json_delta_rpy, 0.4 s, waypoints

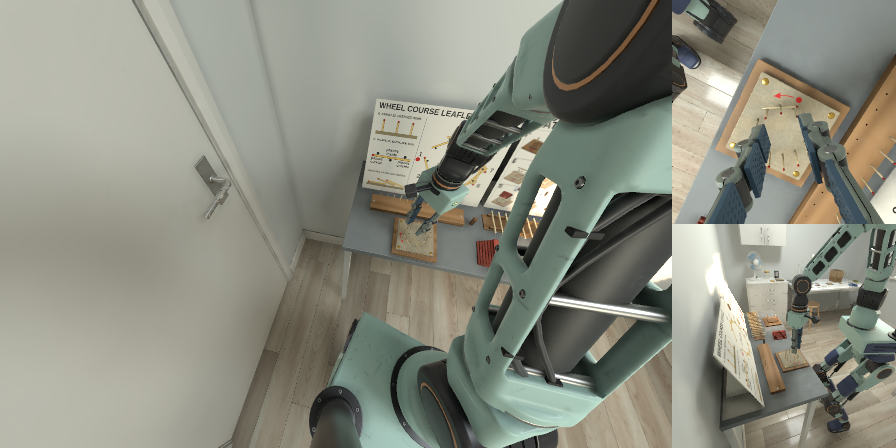R 403 130 104, -1 5 -100, 53 85 4, 33. Camera -19 168 649, 48 26 -84, 47 -88 0

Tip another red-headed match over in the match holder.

{"arm": {"position": {"x": 44.8, "y": -32.9, "z": 3.2}, "rotation": {"roll": 10.6, "pitch": -6.0, "yaw": 36.5}, "grip": 0.09}}
